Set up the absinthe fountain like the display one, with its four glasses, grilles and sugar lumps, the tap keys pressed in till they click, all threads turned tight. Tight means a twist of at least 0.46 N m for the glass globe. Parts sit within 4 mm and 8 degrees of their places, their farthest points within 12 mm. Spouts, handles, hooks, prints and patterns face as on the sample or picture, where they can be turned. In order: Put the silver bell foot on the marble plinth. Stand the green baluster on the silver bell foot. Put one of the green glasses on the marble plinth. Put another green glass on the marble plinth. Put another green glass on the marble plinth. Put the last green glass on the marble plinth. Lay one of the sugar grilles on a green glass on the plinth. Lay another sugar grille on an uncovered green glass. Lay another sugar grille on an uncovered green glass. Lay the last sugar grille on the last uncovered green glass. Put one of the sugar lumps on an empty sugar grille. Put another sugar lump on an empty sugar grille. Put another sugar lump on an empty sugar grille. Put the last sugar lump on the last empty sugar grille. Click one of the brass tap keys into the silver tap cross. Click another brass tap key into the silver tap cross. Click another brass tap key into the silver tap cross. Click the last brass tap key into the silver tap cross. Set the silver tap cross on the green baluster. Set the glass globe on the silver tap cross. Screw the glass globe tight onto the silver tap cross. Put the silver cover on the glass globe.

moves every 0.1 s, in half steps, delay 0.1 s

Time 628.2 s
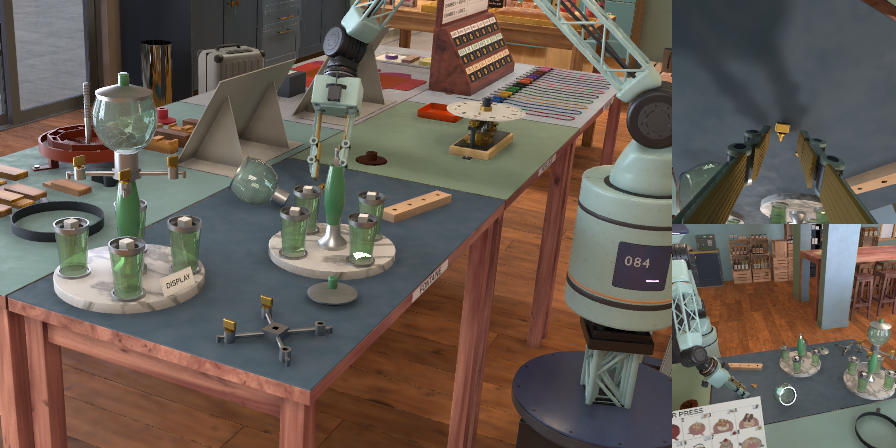C521 R503673795489579440598499482043e582516819

R501500514457502509500
R501498514457502509500
R499498512457500509500
R497502508459500507500
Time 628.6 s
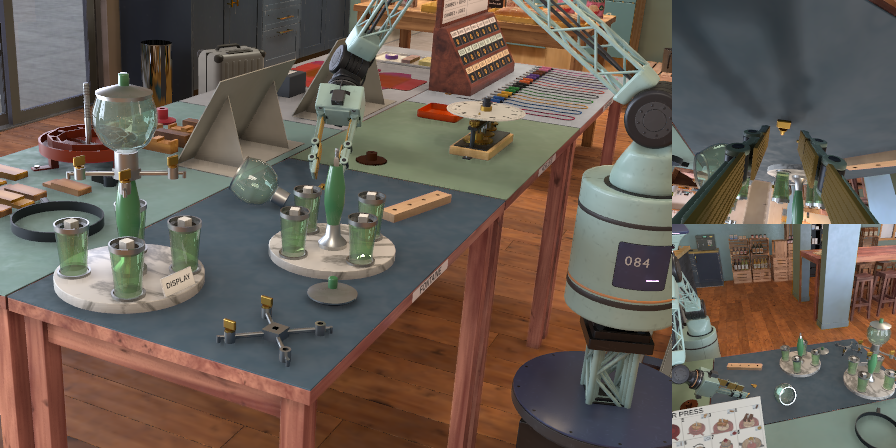C521 R503673797485561422598500481046e579525830

R498508504465500505500
R500508500473500506500
R500510498484502503500
R500508498492502501500
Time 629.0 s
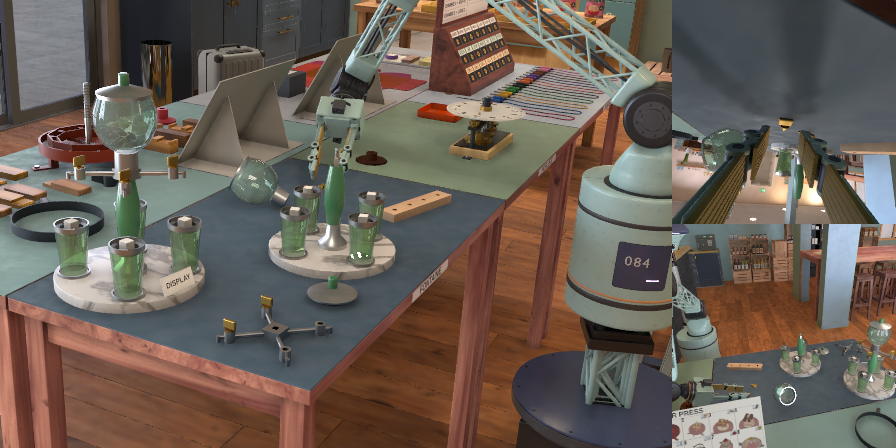C521 R502674798483544412598500481046e575538841

hold
R500502500
hold
hold
R498508494
